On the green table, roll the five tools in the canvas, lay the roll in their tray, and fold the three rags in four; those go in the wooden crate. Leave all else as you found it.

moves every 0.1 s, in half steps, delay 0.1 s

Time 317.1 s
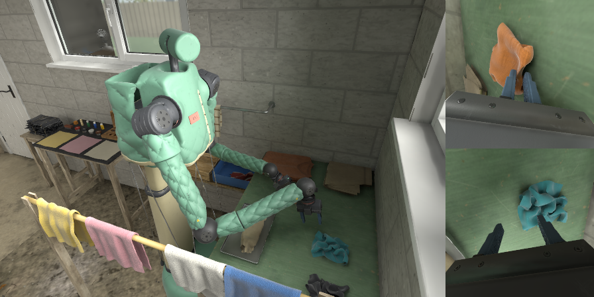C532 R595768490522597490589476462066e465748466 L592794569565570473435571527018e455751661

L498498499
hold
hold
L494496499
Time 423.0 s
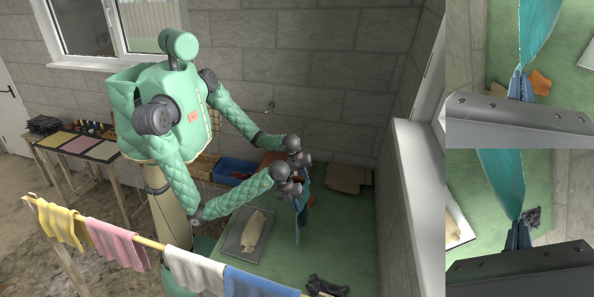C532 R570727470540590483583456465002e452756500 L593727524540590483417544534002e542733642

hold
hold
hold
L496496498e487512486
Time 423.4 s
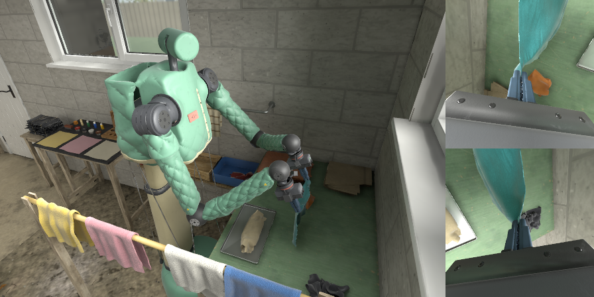C532 R571727470540590483583456465002e452756500 L593727524540590483417543534002e542733642

Le463532469
Le448544454
Le443546450
L498496499501500498500e444542448
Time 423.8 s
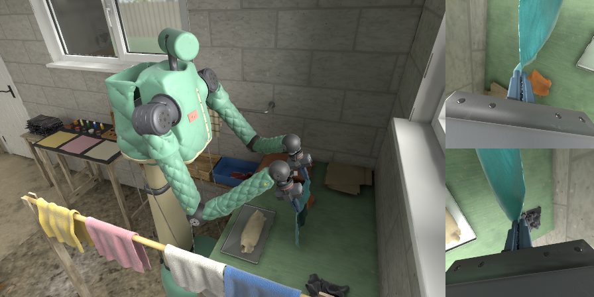C532 R570727470540590483583456465002e452756500 L593727524540590483417543534002e532740635

L498498499e443538445
Le442536442
Le445532441
Le461522455
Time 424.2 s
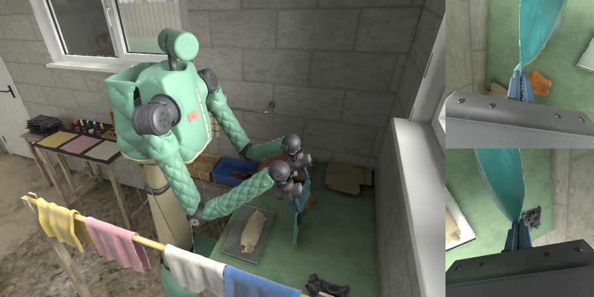C532 R571727470540590483583456465002e452756500 L593727524540590483417543535002e522746626

hold
hold
hold
hold
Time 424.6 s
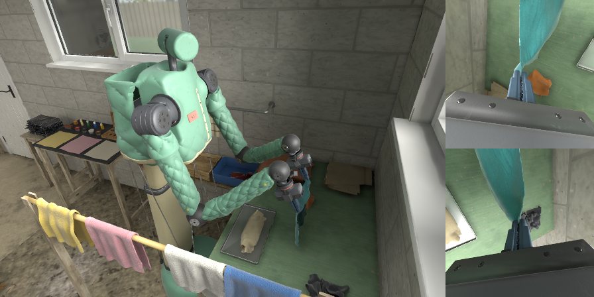C532 R570727470540590483583456465002e452756500 L593727524540590483417544535002e517749621

R477502508 L478502510
R458506512 L460506518
R449510513 L454510521
R457512510 L459510519
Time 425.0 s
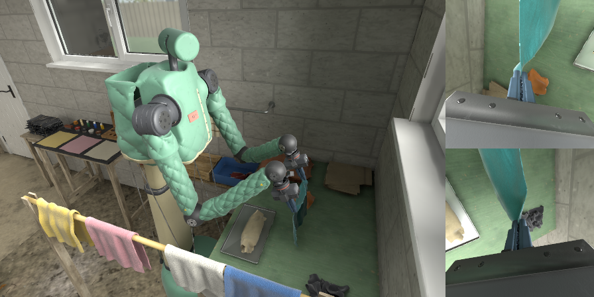C532 R566728471541590483583456465002e448757501 L589728526540590483417544534002e514750624

R468516508 L470516513
R480520507e477504512 L481520509
R488524503e483504510 L489524504
R493528501499500502500e484502506 L492528503501500503500
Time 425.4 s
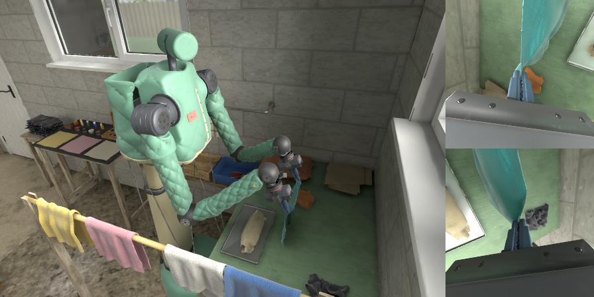C532 R560732473541590484583456465002e440759502 L583732529540590483417544535002e509752629

R493530501e488502503 L493530501e483506504
R496528500501500503500 L496528500e486504503
R501528498 L501528498501500503500e494504499
R509526495503500503500 L509526495e502498494
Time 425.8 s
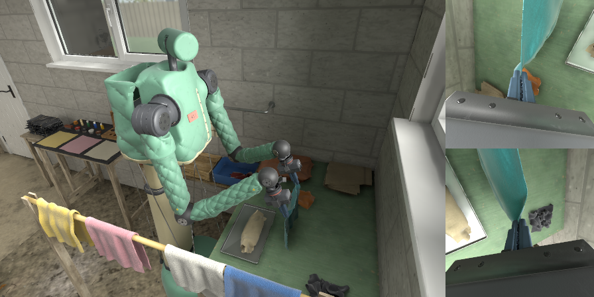C532 R559739473539591484584458465002e435759504 L583740529539591484416542535002e505753631

R519526491 L519524491502500505500
R527524488502500505500 L527524488
R530524485 L532524487502500505500
R532522486503500503500 L532522486
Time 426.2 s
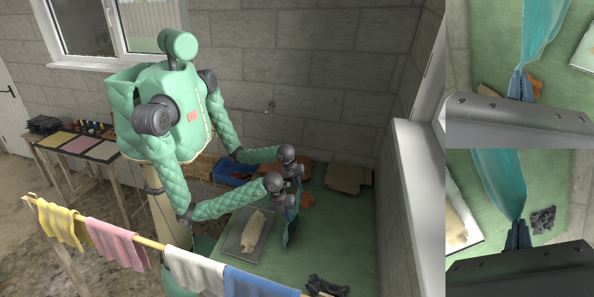C532 R564745471536592485585461465002e438759503 L587745528536592485415539535002e506753629

R530522487503500503500 L528522486502500505500
R527524488502500505500 L525524487
R525524487502500505500 L527524488502500505500
R528524486502500505500 L530524487502500505500
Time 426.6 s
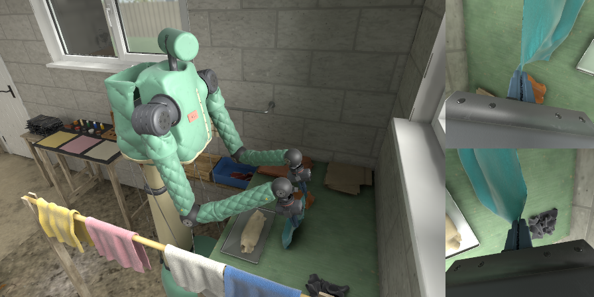C532 R571750469533594487586465464002e443758501 L594750525533594486414535536002e510752626

R530524487502500505500e537492496 L528524486502500505500
R530526487502500505500 L528526486502502505500
R529526488502500505500 L530524487502502505500e520494474
R530524487502500505500 L532522487502500505500
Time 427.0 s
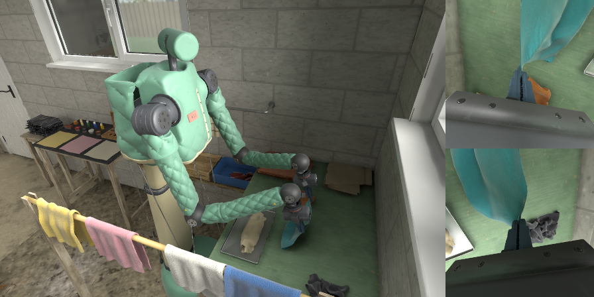C532 R577756466529595488588469464002e449757500 L601756522528595488412531537002e514751622

R530522487 L529524488
R528522486502502505500 L530522487503500503500
R528522486502502505500 L528522486502500505500
R530522487502500505500 L530522487502500505500
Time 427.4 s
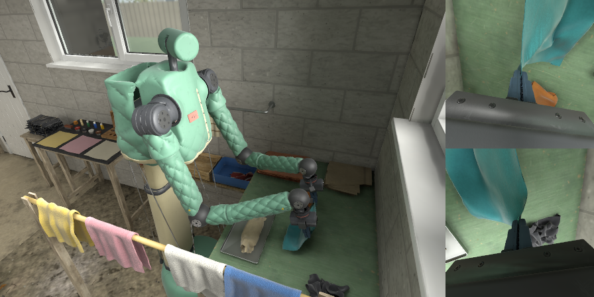C532 R584762463525596490589473463002e455755497 L608762519525596490411527537002e517749618

R530524487502500505500 L530522487502500505500
R530520485502500505500 L530520487502500505500
R532520486502500505500 L532522487502500505500
R532522486e545482491 L534522486502500505500
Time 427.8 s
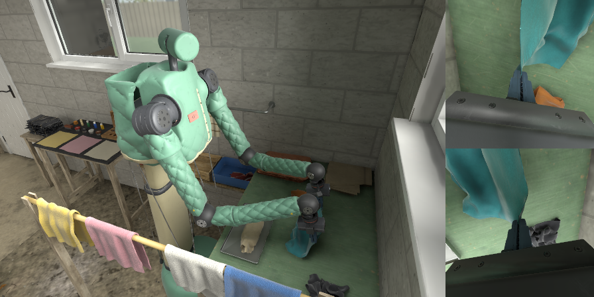C532 R592768460520598491590478462002e463752494 L615768516520598491410522537002e523747613

R537524485501500503500 L538522484
R542524483501500503500 L540524482501500503500
R545524480501500503500 L545524480501500503500
R545524480501500503500 L545524480501500503500
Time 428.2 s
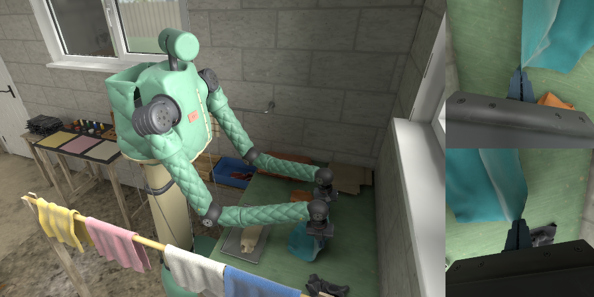C532 R601773456518598492591480462002e471749491 L624774512517598492409519538002e529743607

R538520484501500503500 L538518484501500503500
R524510489501500503500 L524512491e521484466
R506500496501500503500 L508500497501500503500
R492490503503500503500 L490492502503500503500
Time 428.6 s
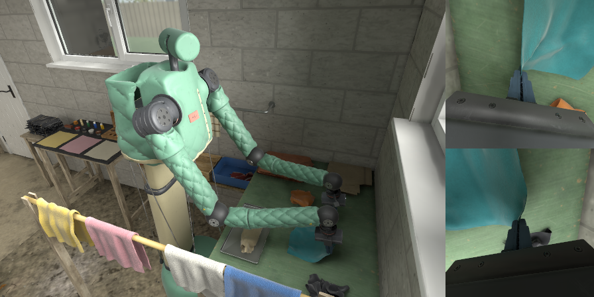C532 R607777453516599493591483462002e477746489 L630777510515599493409517538002e532741602

R482484507503500503500 L480482507503500503500
R474478510502500505500 L471478512502500505500
R461470516 L462470516
R455466518502500505500e491506511 L455468518502500505500
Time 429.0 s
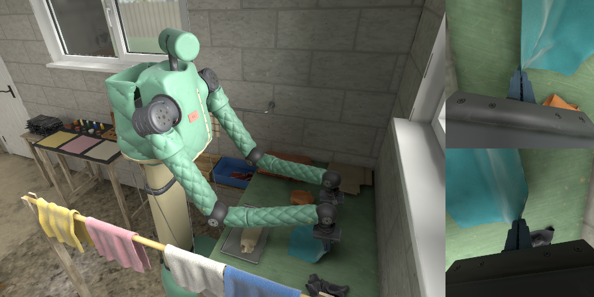C532 R602773456513599495591486462002e475747490 L625773512513599495408514538002e531742604

R466476514 L467476512
L485488504
hold
hold
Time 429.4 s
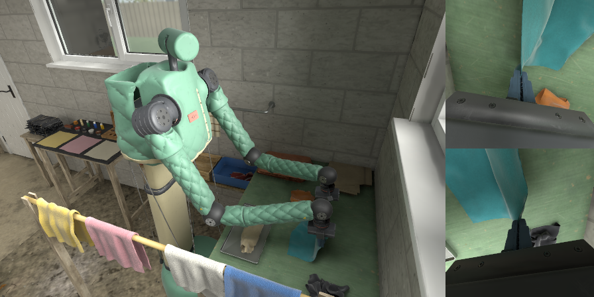C532 R598770457511599495592488462002e473748492 L621770513511599495408512538002e529743605

hold
hold
hold
R497494501 L497496501
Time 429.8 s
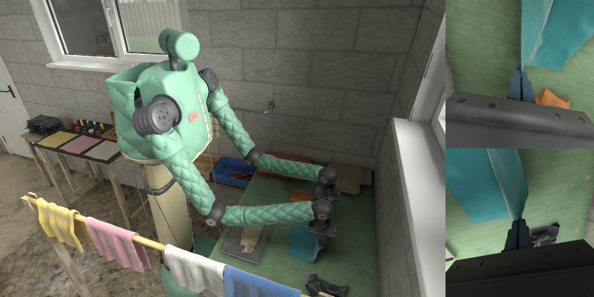C532 R598770457511599495592488462002e473748492 L621770513511599495408512538002e529743605

hold
hold
hold
R503500497 L507504494
R506502496 L515512491
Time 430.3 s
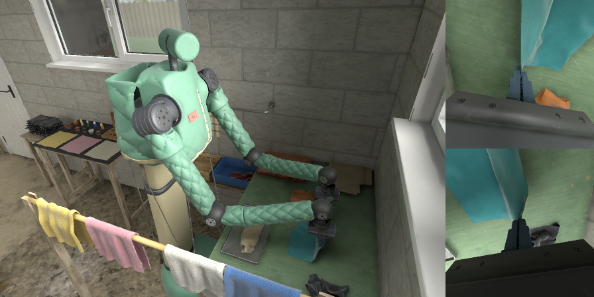C532 R598770457511599495592488462002e473748492 L621770513511599495408512538002e530742605

R506502496499500497500 L520516489499500497500
R504502495 L520518489
R502504496 L520518489
R503502497499500497500 L519520491499500497500
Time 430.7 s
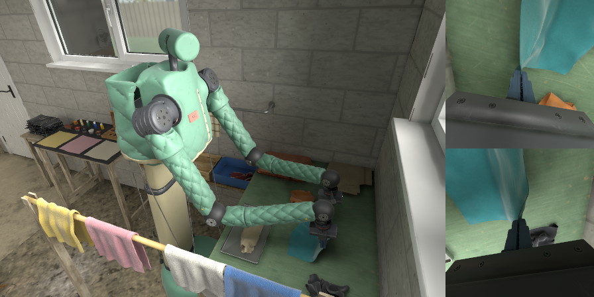C532 R600771456512599495592487462002e474747491 L626775511512599495408513538002e532741603

R503504499 L519524491
R501504498497500497500 L520528489498500495500
R501504498498500495500 L517524490498500495500
R500502500498500495500 L512518492498500495500
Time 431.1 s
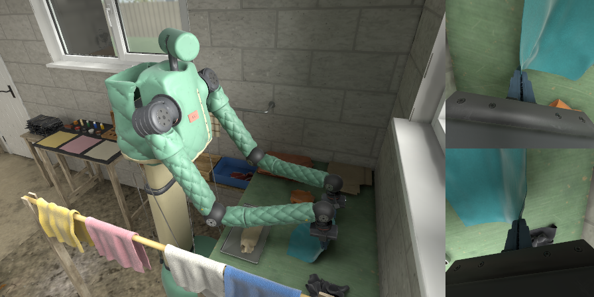C532 R600773456514599494591484462002e473748491 L630781508514599494409515538002e533740601

R495496502499500493500 L501504498497500492500
R487492505497500492500 L488494503497500492500
R476490509495500491500 L474484510497500492500
R468488513495500491500 L466482514497500492500
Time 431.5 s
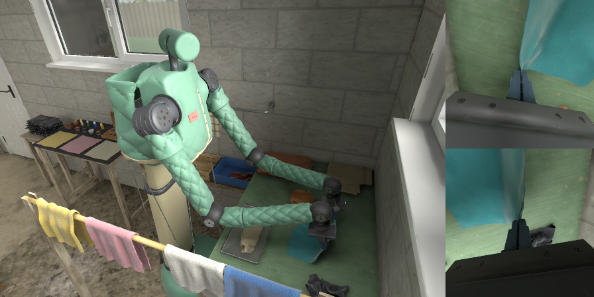C532 R600773456519598492590480462002e470749492 L631782508518598492409520537002e531741602

R466488514498500490500 L463482515496500489500
R466492514498500490500 L464488513496500489500
R468496513496500489500e467512516 L469494511496502489500
R468502513496500489500 L469500511496502489500
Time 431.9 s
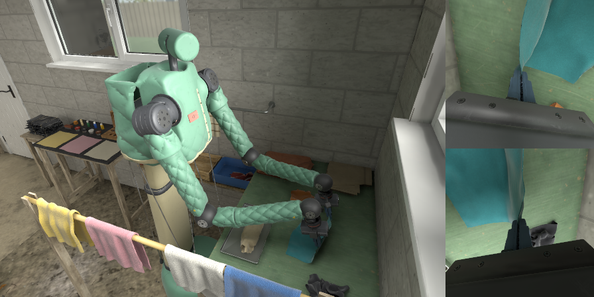C532 R593771459525596490589473463002e461753494 L624779511525596489411527537002e525745609

R469504511496500489500 L474500510496500489500e472514514
R467504510496500489500 L472502510496500489500
R467506512496500489500 L475502509496500489500
R468510513496500489500 L475504509497500488500
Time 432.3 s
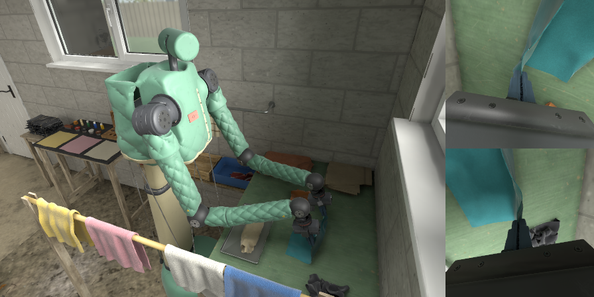C532 R587772462533593486586464464002e449757498 L618780513533593486414536536002e517749616

R468512513495500487500 L475506509495500487500
R468512513495500487500 L476506509494500489500
R470512513496500489500 L477506508496500489500
R471514512496500489500 L479508508496500489500
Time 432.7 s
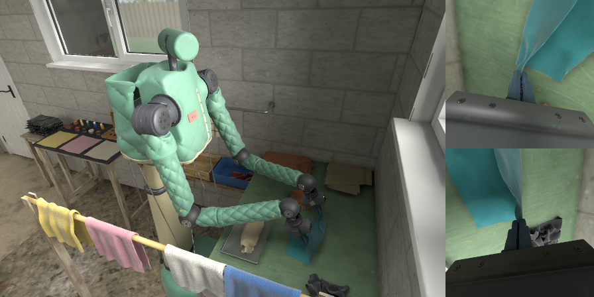C532 R580775464541590483583456466002e438759501 L613781515540590483417544535002e510752621

R472520510496500489500e461506516 L480510507496500489500
R472524510496500489500 L480512507496500489500
R474524510496500489500 L481512505496500489500
R475526509496500489500 L480516507496500489500
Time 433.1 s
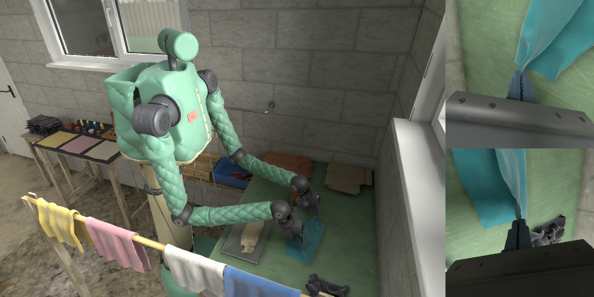C532 R576779466546587481580450467002e430760504 L610783516546587481420550534002e506753625

R477528508496500489500 L484514506496500489500
R479532508496500489500 L484518506496500489500
R482534507496500489500 L484520506496500489500
R484534506497500492500 L482524505497500492500
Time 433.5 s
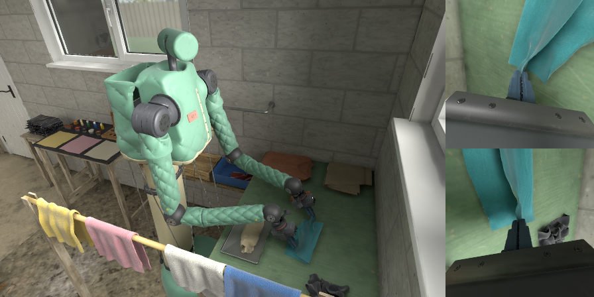C532 R571786468553582478576443469002e418761506 L606788518553582478424557532002e499755630

R485536504497500492500e480500511 L485526504496500494500
R488536503 L488526503498500495500
R492524503 L492518503500500496500
R495508502499500497500
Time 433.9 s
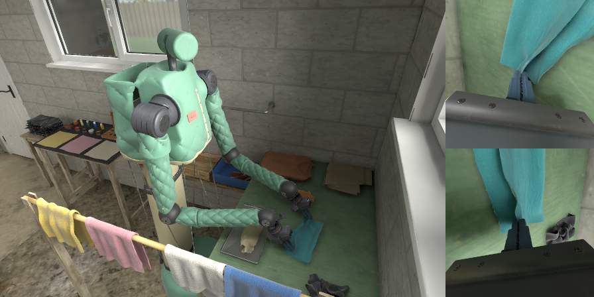C532 R568793469556579477573439470002e414761508 L604793519556579476427561531002e496756632

hold
hold
hold
hold
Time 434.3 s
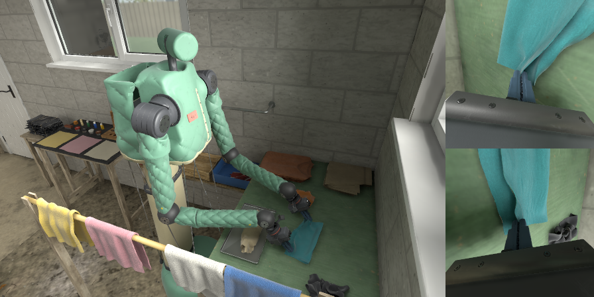C532 R568794470557579476573438470002e413761508 L603794519557579477427561531002e495756632

R501498498
hold
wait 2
R492496503 L496498500
R484496506 L494498499
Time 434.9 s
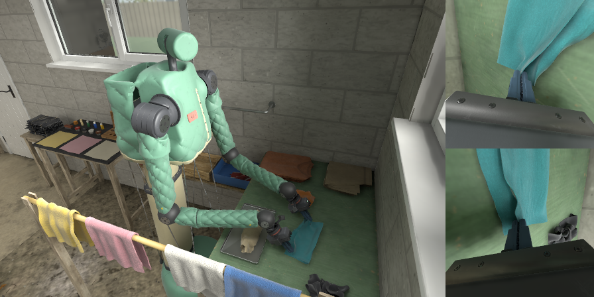C532 R568794469557579476573438470002e413761508 L603794519557579477427561531002e495756632

R482498507 L494496499
R482498505 L494496498
R488498503
hold
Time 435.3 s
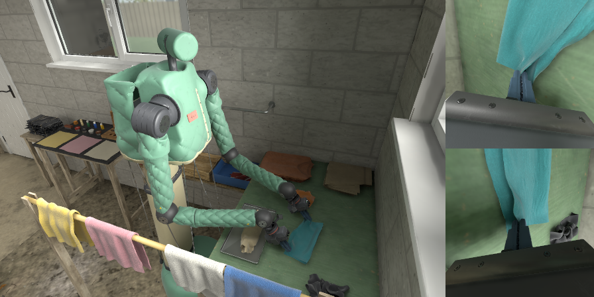C532 R565794471557578476573438470002e410760509 L602794519557579476427561531002e495756632

hold
hold
L497496501
R497498501500500500516 L497496501498500499518
hold
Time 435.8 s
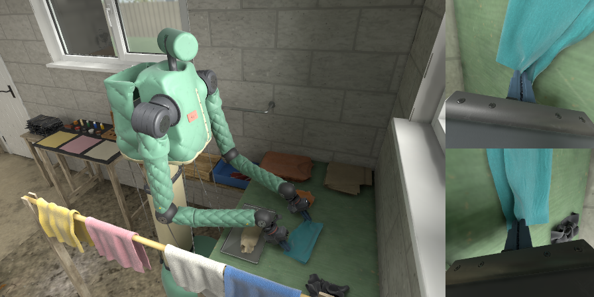C532 R565794471557579476573438470002e410760509 L602794519557579477427561531002e495756632

L498498499500500500500
hold
hold
hold
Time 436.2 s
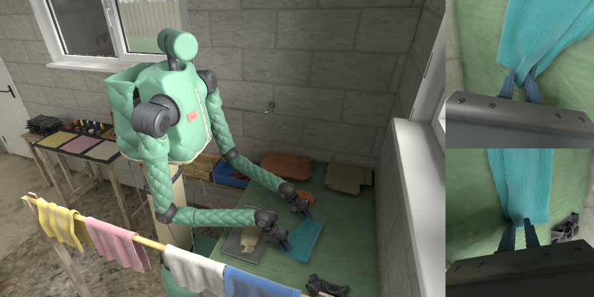C532 R565794471557579476573438470018e410760509 L602794519557579476427561530020e495756632

R482492507501500503500 L483492508
R466484514 L468488513501500503500
R464478513503500503500 L463482515502500505500
R475474509502500505500e501500509 L469476511504500506500
